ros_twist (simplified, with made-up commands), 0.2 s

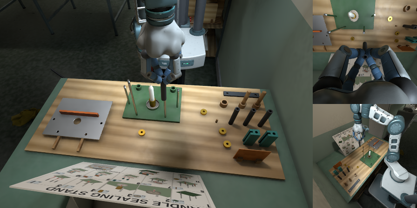R 552 3 1149, 0 0 -100, 75 66 0, 11, tips 0 -14 157, 15 0 157, 0 16 157, -15 0 157. Base. Camera 927 31 1500, -61 -9 -78, -7 100 -6

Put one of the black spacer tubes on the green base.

twist: {linear: {x: -0.076, y: -0.195, z: 0.098}, angular: {x: 0.00, y: 0.00, z: 0.00}}
gripper: {position: 0.000}
thumb: {thumb_x: 0.000, thumb_y: -0.005, thumb_z: 0.002}
index: {index_x: 0.000, index_y: 0.000, index_z: 0.000}
middle: {middle_x: 0.000, middle_y: -0.007, middle_z: -0.003}
ring: {ring_x: 0.000, ring_y: 0.000, ring_z: 0.000}
cmd_vel: {linear: {x: 0.000, y: 0.000}, angular: {z: 0.00}}
